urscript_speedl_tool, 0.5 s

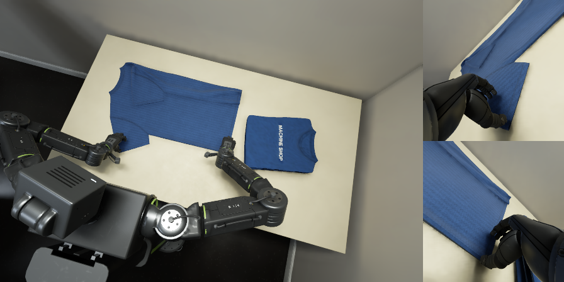R 94 1119 279, 0 100 0, 27 0 96, 42, tips 13 12 105, 18 67 105, 3 67 105, -11 68 102, -23 69 92. L -410 1118 285, 0 100 0, -27 0 -96, 42, tips 13 -12 104, 18 -66 105, 3 -67 105, -11 -68 103, -23 -69 92. Base. Camera 1156, 3 96 27, 100 -3 0

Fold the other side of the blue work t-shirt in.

speedl(in_tool([0.001, 0.002, 0.009, 0.00, 0.00, 0.00]), a=5) # right
rq_move(120) # right
set_thumb([0.000, 0.000, 0.000]) # right
set_index([0.000, 0.000, 0.000]) # right
set_middle([0.000, 0.000, 0.000]) # right
set_ring([0.000, 0.000, 0.000]) # right
set_little([0.000, 0.000, 0.000]) # right
speedl(in_tool([-0.002, 0.000, 0.008, 0.00, 0.00, 0.00]), a=5) # left
rq_move(121) # left
set_thumb([0.000, 0.000, 0.000]) # left
set_index([0.000, 0.000, 0.000]) # left
set_middle([0.000, 0.000, 0.000]) # left
set_ring([0.000, 0.000, 0.000]) # left
set_little([0.000, 0.000, 0.000]) # left
set_base([0.000, 0.000, 0.000])
